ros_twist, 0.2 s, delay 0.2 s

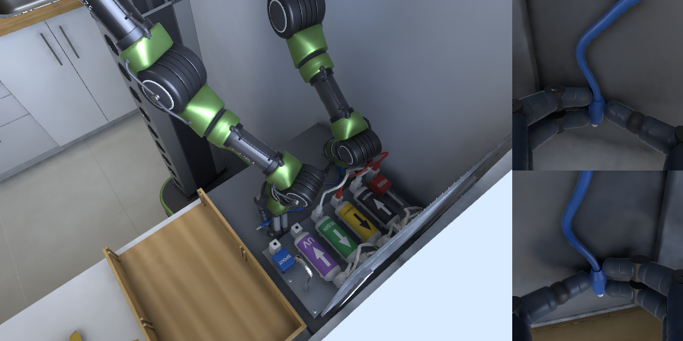R 483 -114 3, 2 -32 -95, 97 -21 9, 10, tips 0 -14 129, 12 13 130, -12 13 131. L 518 179 3, 8 31 -95, -100 2 -8, 10, tips 0 14 129, 12 -13 130, -12 -13 131. Base. Camera 744 -357 808, -42 36 -83, 69 72 -4

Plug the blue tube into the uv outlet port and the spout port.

right_twist: {linear: {x: 0.000, y: 0.000, z: 0.000}, angular: {x: 0.00, y: 0.00, z: 0.00}}
right_gripper: {position: 0.000}
right_thumb: {thumb_x: 0.000, thumb_y: 0.030, thumb_z: -0.023}
right_index: {index_x: 0.000, index_y: -0.006, index_z: -0.012}
right_middle: {middle_x: 0.000, middle_y: -0.030, middle_z: -0.016}
left_twist: {linear: {x: 0.000, y: 0.000, z: 0.000}, angular: {x: 0.00, y: 0.00, z: 0.02}}
left_gripper: {position: 0.000}
left_thumb: {thumb_x: 0.000, thumb_y: -0.025, thumb_z: -0.014}
left_index: {index_x: 0.000, index_y: 0.002, index_z: -0.009}
left_middle: {middle_x: 0.000, middle_y: 0.022, middle_z: -0.009}
cmd_vel: {linear: {x: 0.000, y: 0.000}, angular: {z: 0.00}}
